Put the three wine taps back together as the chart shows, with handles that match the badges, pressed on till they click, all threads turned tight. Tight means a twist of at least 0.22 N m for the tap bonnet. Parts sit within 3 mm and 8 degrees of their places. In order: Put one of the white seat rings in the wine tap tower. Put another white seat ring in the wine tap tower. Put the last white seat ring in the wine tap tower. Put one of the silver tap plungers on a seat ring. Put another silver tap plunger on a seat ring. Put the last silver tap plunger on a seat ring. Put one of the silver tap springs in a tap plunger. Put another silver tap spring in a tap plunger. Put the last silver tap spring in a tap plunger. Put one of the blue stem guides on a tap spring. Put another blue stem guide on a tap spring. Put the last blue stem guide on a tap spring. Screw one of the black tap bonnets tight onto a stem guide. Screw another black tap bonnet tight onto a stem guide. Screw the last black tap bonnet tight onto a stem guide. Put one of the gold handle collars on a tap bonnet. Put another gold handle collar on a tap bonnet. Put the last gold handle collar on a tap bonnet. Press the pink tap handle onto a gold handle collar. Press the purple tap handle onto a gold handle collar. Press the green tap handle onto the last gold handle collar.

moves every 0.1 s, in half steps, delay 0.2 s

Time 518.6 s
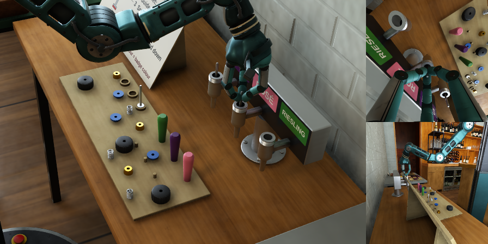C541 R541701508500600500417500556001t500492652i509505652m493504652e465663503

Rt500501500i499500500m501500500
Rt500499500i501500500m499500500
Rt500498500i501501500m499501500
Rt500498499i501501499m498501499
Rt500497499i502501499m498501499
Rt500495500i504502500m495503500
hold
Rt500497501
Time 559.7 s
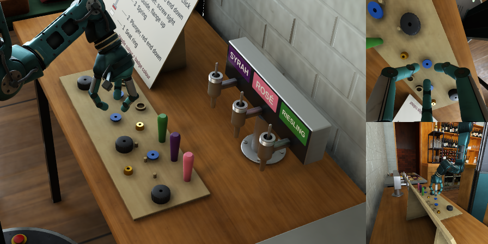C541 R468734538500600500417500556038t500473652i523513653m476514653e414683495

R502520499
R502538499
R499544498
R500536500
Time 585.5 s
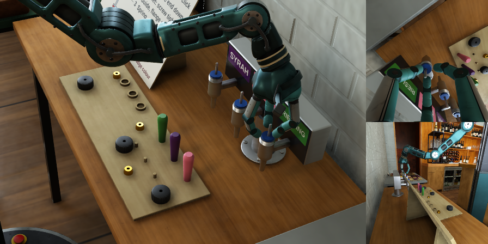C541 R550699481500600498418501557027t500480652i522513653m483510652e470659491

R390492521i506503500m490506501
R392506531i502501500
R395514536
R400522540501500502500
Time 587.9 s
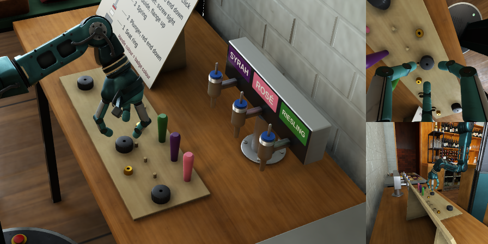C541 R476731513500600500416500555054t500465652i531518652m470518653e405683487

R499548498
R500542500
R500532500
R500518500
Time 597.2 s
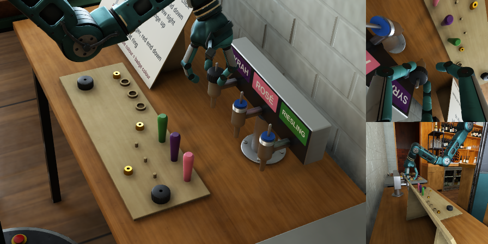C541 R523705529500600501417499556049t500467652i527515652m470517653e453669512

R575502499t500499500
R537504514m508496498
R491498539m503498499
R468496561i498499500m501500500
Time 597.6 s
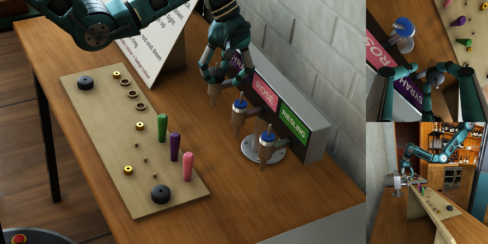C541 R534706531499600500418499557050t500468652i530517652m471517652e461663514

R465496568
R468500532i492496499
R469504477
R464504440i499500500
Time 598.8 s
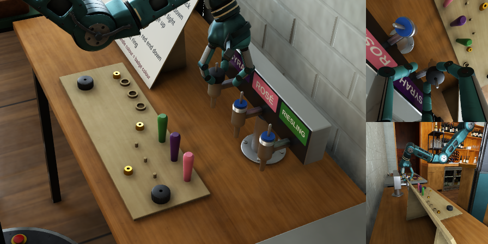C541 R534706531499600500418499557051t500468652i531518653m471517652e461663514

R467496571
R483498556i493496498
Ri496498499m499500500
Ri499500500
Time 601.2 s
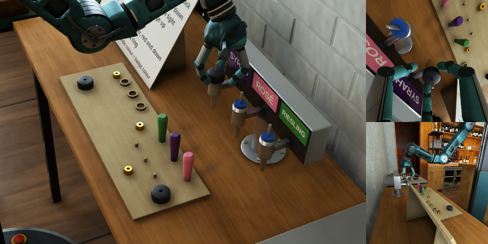C541 R533706530499600500418499557051t500467652i529517652m470517653e461663513

R465496568
R467498549i493496499
R471502499m499500500
R466504455i499499500
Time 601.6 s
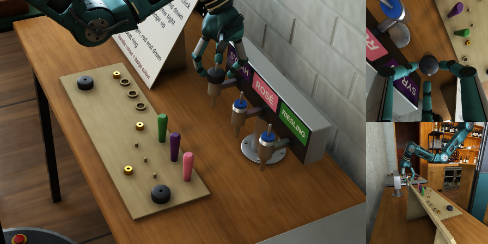C541 R528705540500600500418500557050t500467653i530517652m472516652e458663518

R456504431t500503499
R468504442t500508498
R514500474t500508498
R557498497t500502500
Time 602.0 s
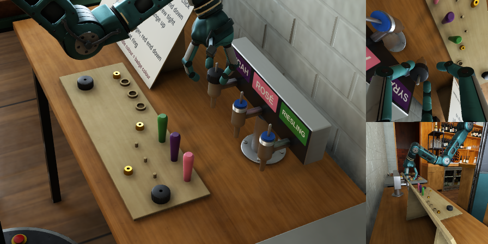C541 R522705530500600500418500557050t500466653i528516652m471517652e452670512

R578500500t500499500
R560504505m506497499
R512502526t500499500m505497499
R475496549m502499500
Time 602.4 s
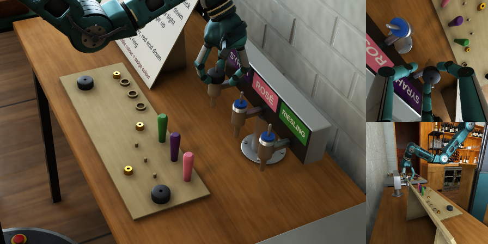C541 R534706531499600500418499557051t500467652i529517653m470517653e461663513

R463496569
R467498549i494496498m499500500
R471502499i495497499
R466504455i499499500
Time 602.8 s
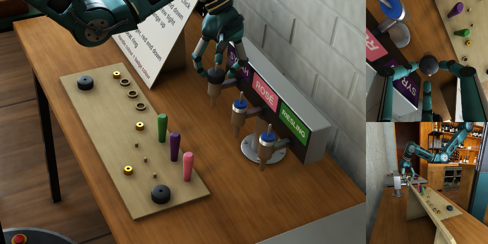C541 R528705540500600500418500557051t500466652i530517653m472516653e458663518

R456504431
R468504442t500508499
R514498474t500508499
R556498498t500502500
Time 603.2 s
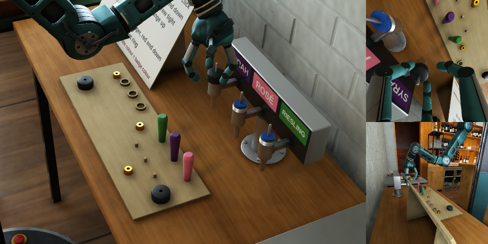C541 R522706530500600500418500557051t500466653i528516652m471517652e452670512

R578502500t500499500
R559504503m506497499
R512500526m505497499
R475496549m502499500
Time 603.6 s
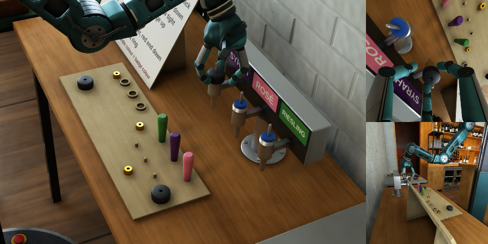C541 R533706530499600500418499557051t500467653i529517653m470517653e461663513

R463496569
R467498549501492497500i494496498m499500500
R470502498500478500500
R469504448501466502500i499499500
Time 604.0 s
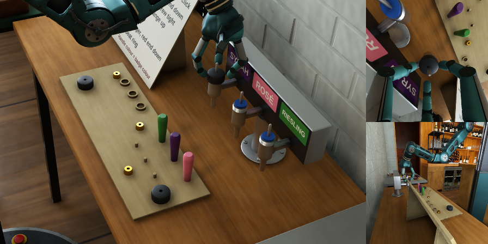C541 R528705540501600500416500555050t500466653i530517653m472516653e458663518

R466504420499462503500
R478504440499462503500t500506499
R514498500500462500500t500507499
R535498532500472500500t500502500
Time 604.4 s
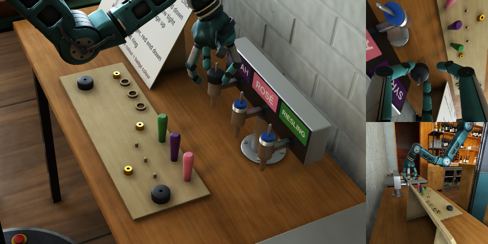C541 R523706529500600500405500531051t500466653i529516653m471517652e450671509

R527502528498486501500
R511504510t500499500
Rt500499500
hold
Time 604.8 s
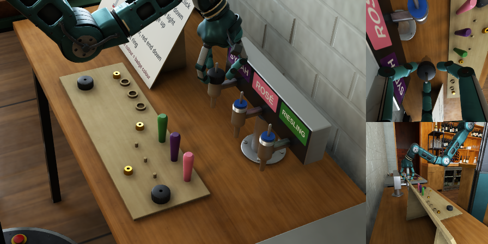C541 R528706534499600499402500518049t500467653i528516653m471517652e454669511

hold
hold
R504502502
hold
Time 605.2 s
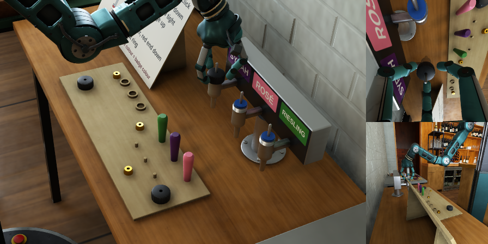C541 R527705533500600500402500518050t500466653i528516653m471517652e454669511

R501500497
hold
hold
Rt500503500i497499500m502499500
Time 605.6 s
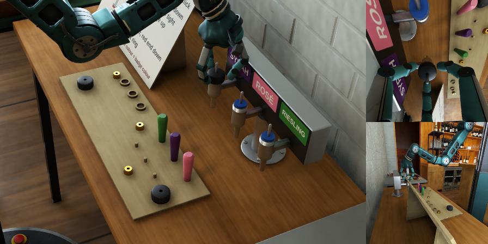C541 R528705533500600500402500518050t500466653i528516653m471517652e454669511

Rt500505500i496497500m504497500
Rt500505500i495497500
Rt500505500i495497500m504497500
Rt500506500i495497500m504497500
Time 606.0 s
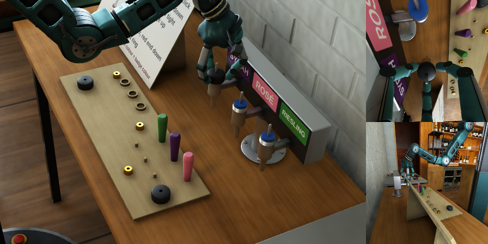C541 R528705533500600500402500518042t500471653i525514653m474515652e454669510

Rt500500499i500500499m502499500
Rt500514494i483490492m517490492
Rt500528486i468481479m532481479
R500500500500504500500t500537478i458476466m541476466
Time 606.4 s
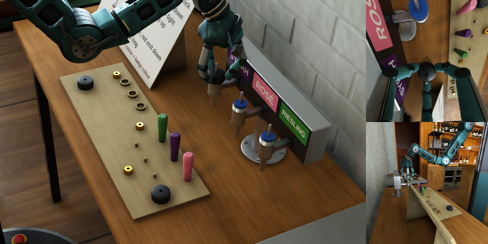C541 R528705533500600500402500518038t500472652i523513652m477514653e454669510

R500498500500518500500i459476467m541477468
R500498500500536500500t500535479i460477468
R500498500500544500500
R500496500500546500500
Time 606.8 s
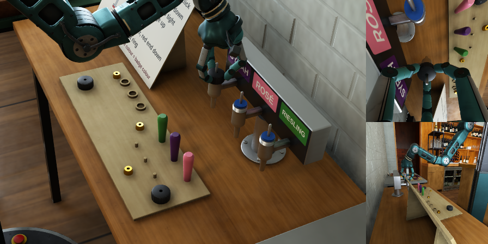C541 R528706533500600500405500531035t500474652i521512652m477513652e455668512

R500496500500546500500
R500498500500548500500
R501496502500548500500
R500496500500544500500
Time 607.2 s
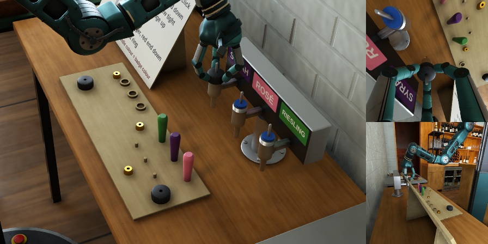C541 R528706533500600500420500560034t500474652i521512651m477513652e457665515

R500496500499528498500
hold
R500496500500504500500
hold
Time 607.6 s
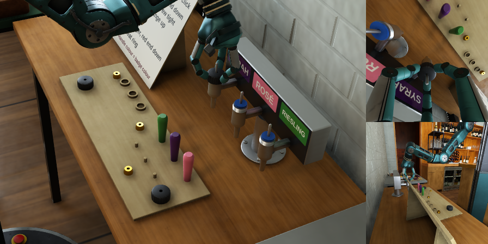C541 R528706533500600500433500574034t500475651i521512651m478513652e459663516

Rt500526486i468482478m533481478
Rt500509497i488493495m512493495
Rt500499500i500500501m500500501
Rt500499500i501500500m499500500
R500500500500496500500t500499499i501500499m499501499
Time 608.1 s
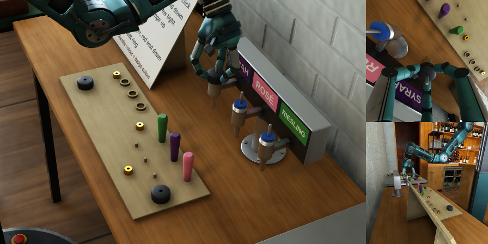C541 R528706533500600500433500574035t500474652i522513652m477513652e459663516

R500502500500466500500t500498500i501500499m499501499
R500502500500432500500t500495500i505503499m496503499
R497500499500412500500t500493501i506504500m495503501
R499500498500416500500i506503500
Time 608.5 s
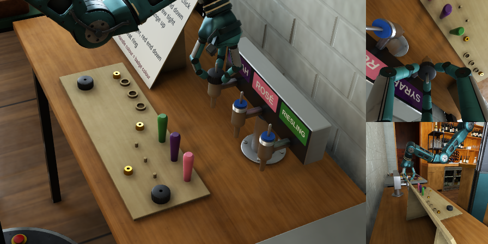C541 R528705533500600500422500562041t500471651i524514652m475514652e457665514

R499500498500446500500t500498501i503502501
Ri501500500
hold
hold
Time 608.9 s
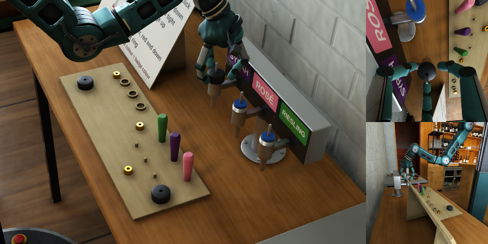C541 R528705533500600500402500518053t500465652i530518652m471517653e454669511

R500500500
hold
hold
R502500499
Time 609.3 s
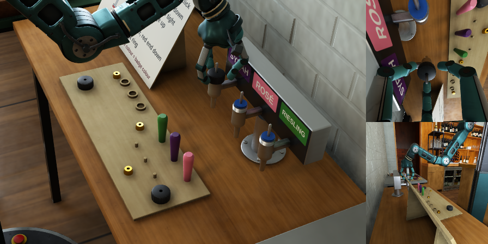C541 R528705533500600500402500519052t500466653i530517652m471517653e454669511

hold
R501502502
hold
hold
Rt500506500i496498501m505497500
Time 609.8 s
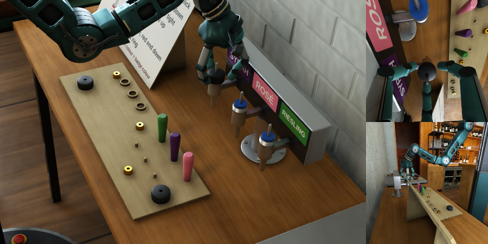C541 R528706533500600500402500519052t500466653i530517652m471517653e454669511

Rt500511500i491495501m509495500
Rt500506500i491495500m505497500
Rt500505500i495497500m505497500
Rt500508497i492495496m509495496
Rt500522490i475485486m526485485
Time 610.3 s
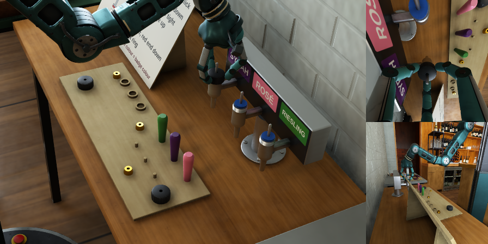C541 R528706533500600500402500519038t500473653i524514653m476514653e454669511

Rt500534480i461478471m539477470
Rt500536478i459476467m541476466
R499498498500508500500m541476467
R499496498500526500500
R499496498500540500500
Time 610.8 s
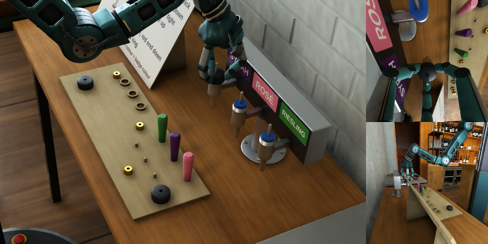C541 R528706533500600500402500520034t500475652i522513652m478513652e454668511

R497496499500546500500
R497496499500546500500
R498496501500548500500
R498496501499550498500
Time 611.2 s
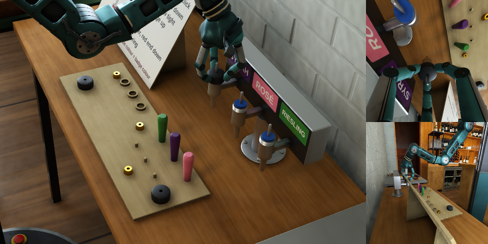C541 R528706533500600500411500545034t500476652i522513652m478513652e456666513

R498496501499550498500
R498496501500540500500
hold
R498498501500510500500
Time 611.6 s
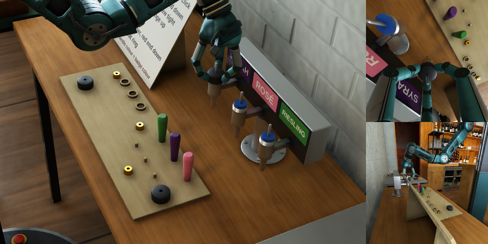C541 R528706533500600500429500571034t500476652i522513652m478513652e459663516

hold
hold
R497496499t500519491i476487487m523486487
Rt500501500i499500500m501500500
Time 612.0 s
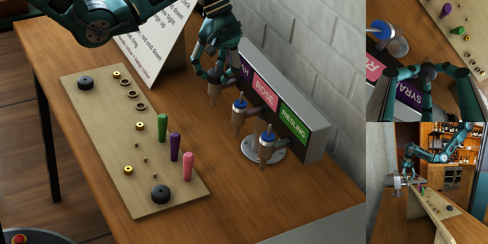C541 R528706533500600500432500573034t500476652i522513652m478513652e459663516

Rt500499500i501500500m499500500
R497492499t500499500i501501500
R488472500t500499499m499500499
R474452500t500499499i502501499m499501499
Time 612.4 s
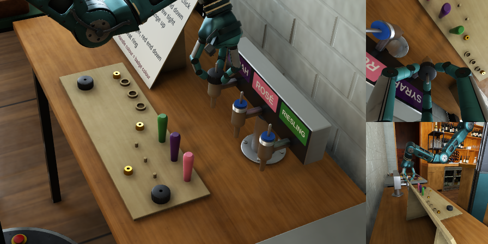C541 R528705533500600500433500574039t500472652i524514652m476514652e459663516

R442452509500496500500t500493499i506503500m494504500
R411466521500488500500t500493501
R393484533498482501500
R390498539499478503500
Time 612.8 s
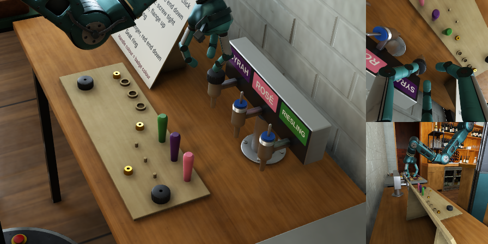C541 R517696535501600500431500572049t500467652i528516652m472516652e453667517

R392510543499476503500t500499500i501501500
R396516545501474502500
R397522547501474502500
R398526548499476503500
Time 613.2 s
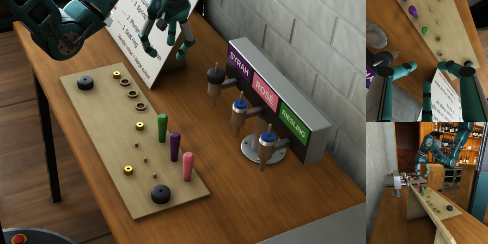C541 R494697545501600500420500560053t500465652i530517652m470517652e439674517

R401530549498476501500
R404534550500476500500
R404540550501476502500
R406544550501476502500
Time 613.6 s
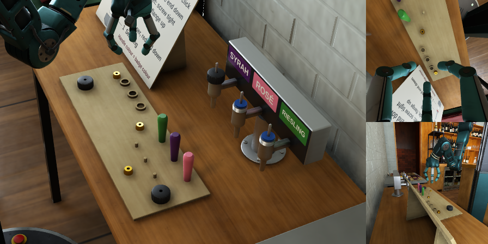C541 R473703555501600499410501544054t500465652i530517652m470517652e426678515

R412552549501476502500
R416560547501476502500
R427572542501482502500
R442580535501486502500
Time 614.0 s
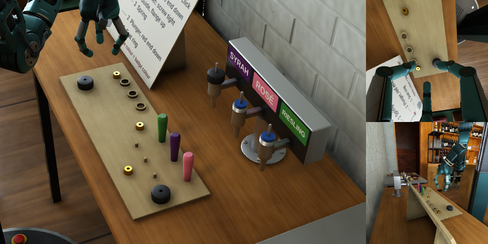C541 R454714566500600499404501528054t500465652i530517652m470517652e418680512

R464574521
R485558507
R498534501
R501514502
